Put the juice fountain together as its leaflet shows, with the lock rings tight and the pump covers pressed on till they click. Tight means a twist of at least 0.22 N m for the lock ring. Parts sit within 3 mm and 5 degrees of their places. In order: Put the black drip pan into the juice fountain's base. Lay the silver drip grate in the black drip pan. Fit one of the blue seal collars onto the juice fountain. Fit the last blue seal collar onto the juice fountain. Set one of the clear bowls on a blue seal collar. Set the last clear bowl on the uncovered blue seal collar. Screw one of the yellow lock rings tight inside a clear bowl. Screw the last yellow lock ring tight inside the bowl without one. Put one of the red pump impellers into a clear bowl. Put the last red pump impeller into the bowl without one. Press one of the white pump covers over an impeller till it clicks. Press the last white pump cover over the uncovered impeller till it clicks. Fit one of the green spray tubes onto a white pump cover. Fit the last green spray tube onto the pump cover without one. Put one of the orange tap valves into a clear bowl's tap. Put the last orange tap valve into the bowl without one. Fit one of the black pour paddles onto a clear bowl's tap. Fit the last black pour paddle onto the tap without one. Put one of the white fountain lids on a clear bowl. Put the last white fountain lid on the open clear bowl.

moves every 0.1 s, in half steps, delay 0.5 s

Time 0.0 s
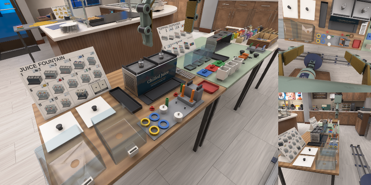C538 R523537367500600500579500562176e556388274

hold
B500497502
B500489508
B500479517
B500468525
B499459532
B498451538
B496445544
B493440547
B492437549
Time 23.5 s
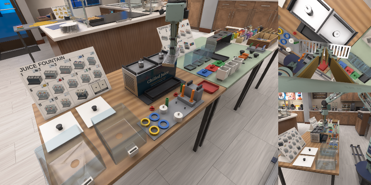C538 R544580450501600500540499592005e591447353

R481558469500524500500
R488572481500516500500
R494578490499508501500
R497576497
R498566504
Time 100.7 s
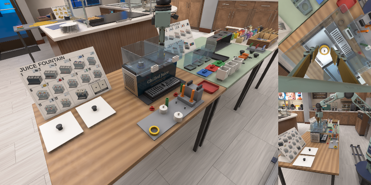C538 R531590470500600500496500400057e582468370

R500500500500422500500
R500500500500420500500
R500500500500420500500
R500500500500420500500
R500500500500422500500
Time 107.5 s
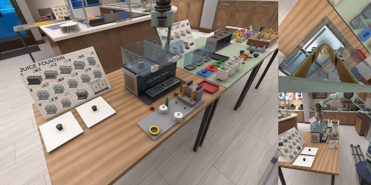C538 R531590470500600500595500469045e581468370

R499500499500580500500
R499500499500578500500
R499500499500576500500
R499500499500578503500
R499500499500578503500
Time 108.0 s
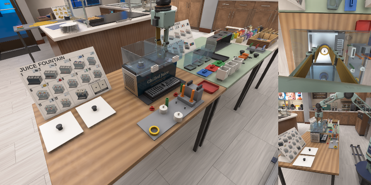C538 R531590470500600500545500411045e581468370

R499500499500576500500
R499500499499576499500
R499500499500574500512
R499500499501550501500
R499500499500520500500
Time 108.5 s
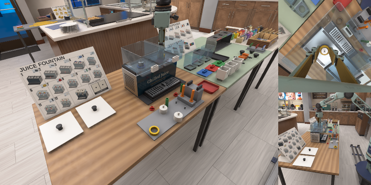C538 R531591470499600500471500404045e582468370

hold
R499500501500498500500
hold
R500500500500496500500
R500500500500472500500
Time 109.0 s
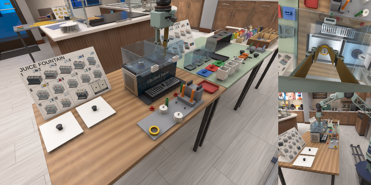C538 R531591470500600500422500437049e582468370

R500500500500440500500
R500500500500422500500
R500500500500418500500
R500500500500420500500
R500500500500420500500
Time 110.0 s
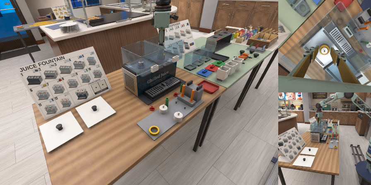C538 R531591470500600500489500401057e581468370

R501500501500420500500
R500500500500420500500
R499500499500420500500
R500500500499420499500
R500500500499420499500
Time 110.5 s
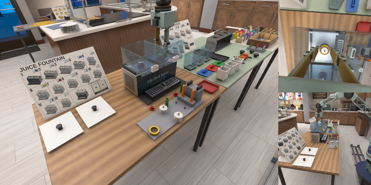C538 R531591470500600500562500422057e581468370

R500502500500420500500
R501500499500420500500
R500500500500422500500
R500500500500422500500
R500500500500420500500
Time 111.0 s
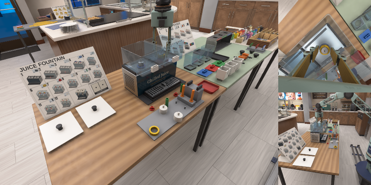C538 R531591470500600499599500488057e581468370

R500500500500420500500
R500500500500420500500
R500500500500420500500
R500500500500420500500
R500500500500422500500
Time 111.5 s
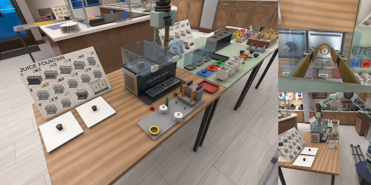C538 R531591470500600500579500561057e581469370

R500498500500448500500
hold
R500500500
R500502500500500500478
hold
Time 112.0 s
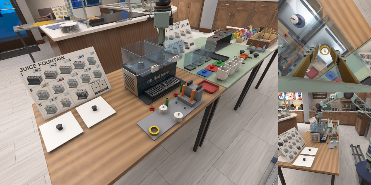C538 R531591470501600500513500599057e581469370

R500500500
hold
hold
hold
R499498499500504500500
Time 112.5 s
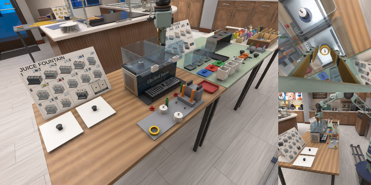C538 R531591470501600500497500600057e581469370

R499498499500528500500
R500500500500560500500
R500500500500578500500
R499500499500580500500
R499500499500578500500
R499500499500580500500
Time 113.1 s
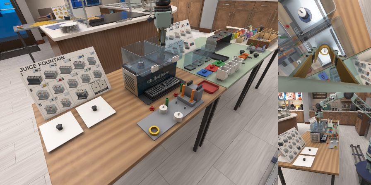C538 R531591470501600500498500600045e581469370

R499500499500580500500
R499500499500578500500
R499500499500574500500
R499500499500564500500
R499500499500556500500
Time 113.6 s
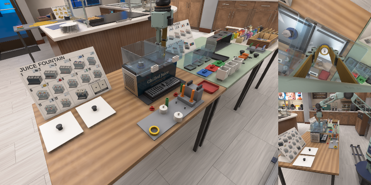C538 R531591470500600499562500578045e581469370

R499500499500554500500
R499500499500556500500
R500500500500558500500
R500500500499550501500
R500500500499532501500
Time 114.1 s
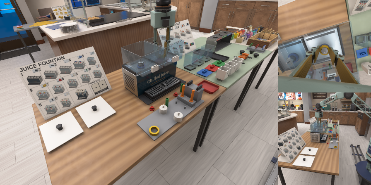C538 R531591470500600500597500523045e581469370

R500500500500518500500
R500500500500516500500
R500500500500518500500
R500500500500518500500
R500500500500516500500
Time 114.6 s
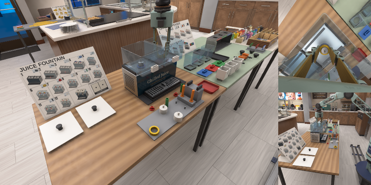C538 R531591470500600500595500469045e581469370

hold
hold
R500500500500504500511
hold
hold
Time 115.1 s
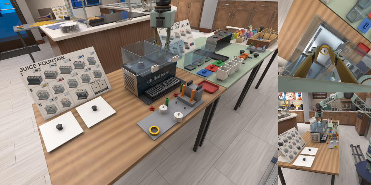C538 R531591470500600499590500457045e581469370

hold
hold
hold
R500486500
R500468500
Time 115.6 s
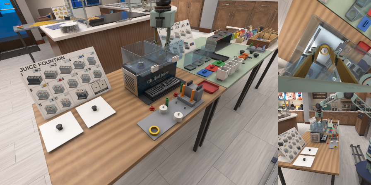C538 R531591470500600499589500454052e581469370

R500444500
R500426500
R499416493500498500500
R497414484500494500500
R492420464499486499500
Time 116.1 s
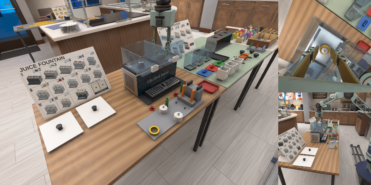C538 R531589470500600499588500453057e581468370

R489432443499478499500
R486450424499472499500
R487470413499468499500
R483488408497464500500
R483496403497462500500
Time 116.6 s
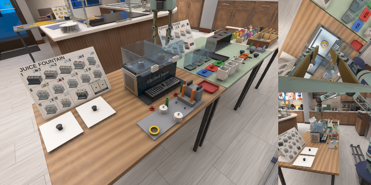C538 R530570468499600500589501455057e584461365

R481500404497464500500
R482498401496464498500
R483498403496464498500
R483504406497464500500
R484516410497464500500
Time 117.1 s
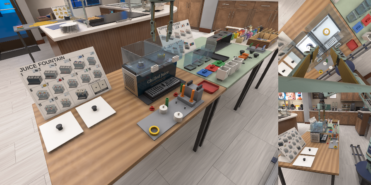C538 R526558445499600501599501485057e585446348

R484532413496466498500
R483552418496468498500
R485564423497472500500
R487572426496472501500
R487572426496472501500
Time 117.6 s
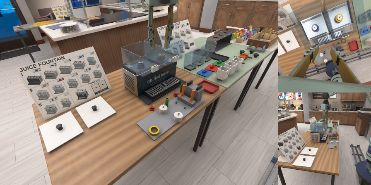C538 R521559418500600502598500520057e586433329

R487574426497472500500
R486574421499470501500
R487574423499470501500
R487572426499472501500
R486574424499472501500
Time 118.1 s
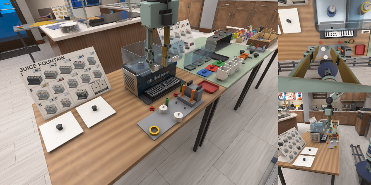C538 R517575396500600501588499548057e584429320

R487574426497472500500
R487572426499472501500
R486572427497472503500
R488570433497476503500
R490564447499480501500
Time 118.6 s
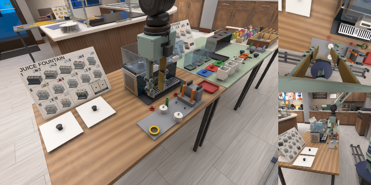C538 R513596375501600501571499571057e577430316

R495546464499486501500
R498526483
R500512494496498501500
hold
hold
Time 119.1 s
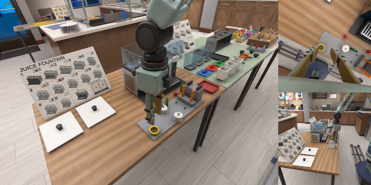C538 R510617356501600501551499586057e565435313

hold
R501506501
R500514500
R500524500
R500530500
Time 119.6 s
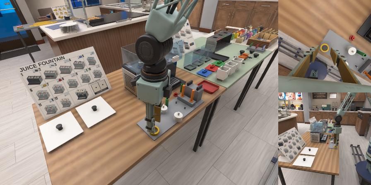C538 R509622352500600500546500589057e561438314

R500532500
R500530500501500501500
R500522500
R500512500
hold
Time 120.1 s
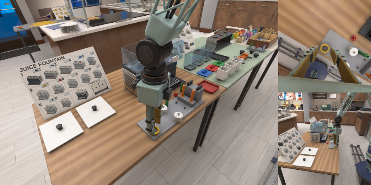C538 R510626352500600499546501589057e559440316

hold
hold
R500500500500500500478
hold
hold
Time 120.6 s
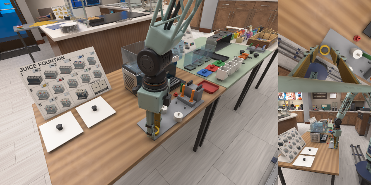C538 R509632352500600500546500589057e555444318

hold
hold
hold
hold
hold
R500492500
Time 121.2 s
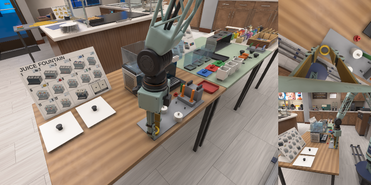C538 R509632352500600500546500589046e555444318

R500480500
R500464503
R500454506500496500500
R498444515499488499500
R496438528499480499500
R496436538499472499500
R492436545500466500500
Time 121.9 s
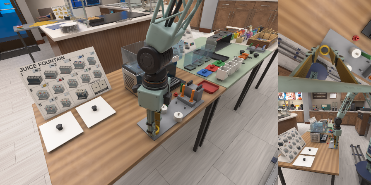C538 R510629352500600500546500589046e556443317

R492434548501464499500
R493436549501464499500
R494434548501462499500
R494434548501462499500
R494434551501464499500
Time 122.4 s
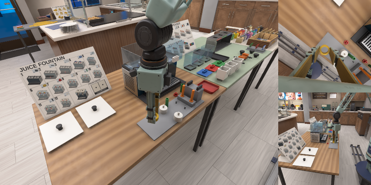C538 R509612359499600499529501596046e565436314

R491436551500464500500
R493436549500462500500
R493436549501462499500
R493434549503464500500
R493434549501464501500
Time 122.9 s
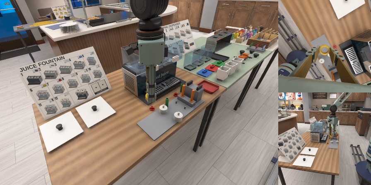C538 R507594372500600500494500600046e573431314

R493434549500462500500
R493438549500462500500
R492444548501464499500
R493450549501464499500
R493466549501464499500
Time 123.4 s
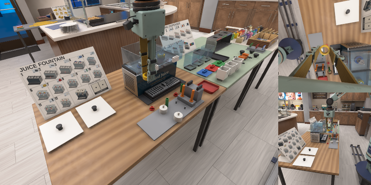C538 R505575385500600500460500591046e577430315

R493482549500462500500
R491492551501462501500
R491500551503464500500
R493502549503464500500
R494502548501464501500
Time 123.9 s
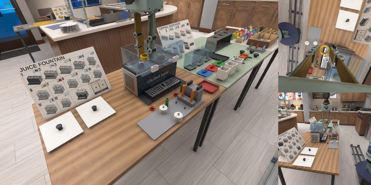C538 R503559399500600499430501571046e579431319

R494502548501464501500
R493502549501464501500
R493502549503462500500
R494502548503464500500
R493506546503464500500
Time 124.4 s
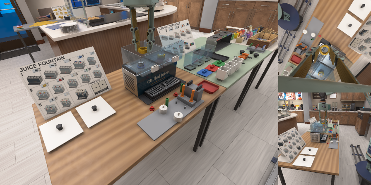C538 R502557412501600499409501542046e576437327

R493512549501464501500
R494522548501464501500
R494532548501464501500
R492546548503464500500
R493558546503466500500
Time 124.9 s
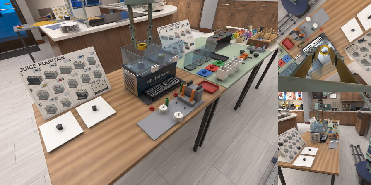C538 R500558426500600499400500508046e573444337

R495566537503474500500
R497566524503482503500
R499558511503490503500
R501546504
R500530500
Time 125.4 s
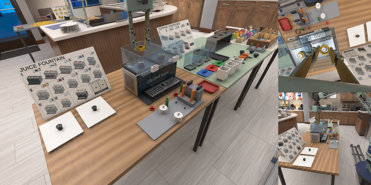C538 R498566439501600499404500472046e568454347

R500518500
R500508500
hold
hold
hold
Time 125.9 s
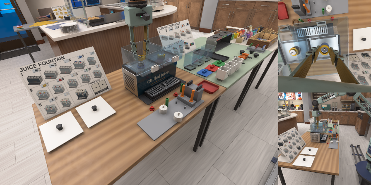C538 R498582444500600499408500461046e565462354

hold
R500504500
R500510500
R500512500
R500512500
R500510500
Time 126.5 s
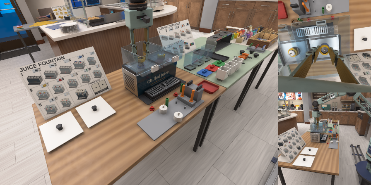C538 R498584444500600500408500461046e565462354

R500512500
R500510500
R500512500
R500510500
R500512500
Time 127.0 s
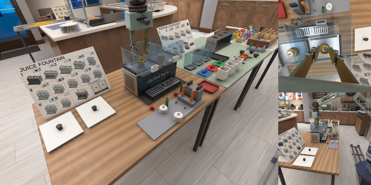C538 R498586444500600500408500461046e565463355

R500500500
hold
hold
hold
hold
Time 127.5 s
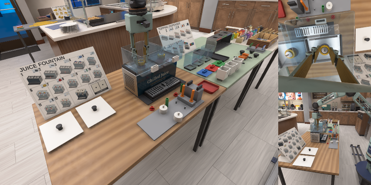C538 R497588444500600500408500461046e564464355

hold
R500500500500534500500
R500500500500568500500
R500502500500578500500
R500502500500578500500
R500502500500580500500
R500502500500580500500
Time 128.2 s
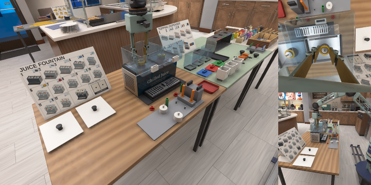C538 R497588444500600500408500461046e564464355

R500502500500580500500
R500502500500578500500
R500502500500578500500
R500502500500580500500
R500504500500580500500
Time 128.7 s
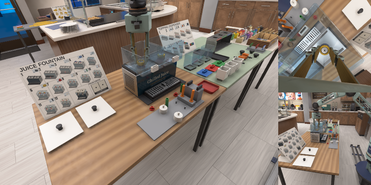C538 R497589444500600500405500532046e564464355

R500504500500580500500
R500504500500580500500
R500504500500580500500
R500504500500578500500
R500504500500578500500
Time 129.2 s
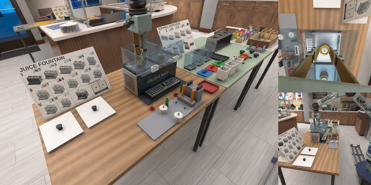C538 R497589444500600500454500589046e564464355

R500504500500580500500
R500504500500580500500
R500504500500578500500
R500502500500578500500
R500502500500580500500
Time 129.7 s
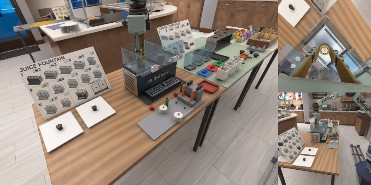C538 R497589444500600500530500596046e564464355

R500502500500580500500
R500502500500578500500
R500502500500578500500
R500502500500578500500
R500502500500578500500
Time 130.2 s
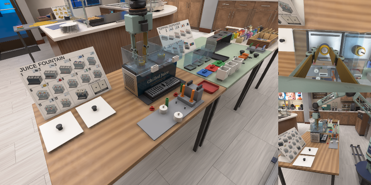C538 R497589444500600500588500548046e564464355

R500502500500578500500
R500502500500580500500
R500502500500580500500
R500500500500578500500
R500500500500578500500
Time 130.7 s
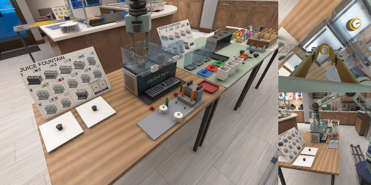C538 R497589444500600500598500481046e564464355

R500500500500578500500
R500500500500578500500
R500500500500578500500
R500500500500578500500
R500500500500580500500
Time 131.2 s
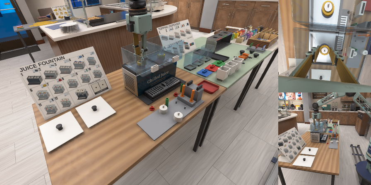C538 R497589444500600500551500414046e564464355

R500500500500580500500
R500500500500570500511
R500500500500538500500
R500498500500510500500
hold
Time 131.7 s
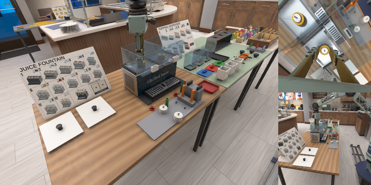C538 R497589444500600500477500403046e564464355

R500500500500488500500
R500502500500458500500
R500500500500432500500
R500500500500420500500
R500500500500420500500
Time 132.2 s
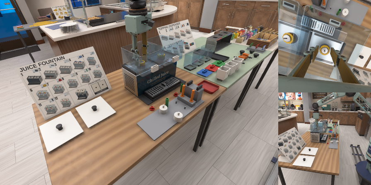C538 R497589444500600500434500425057e564464355

R500500500500420500500
R500500500500420500500
R500500500500420500500
R500500500500422500500
R500500500500420500500
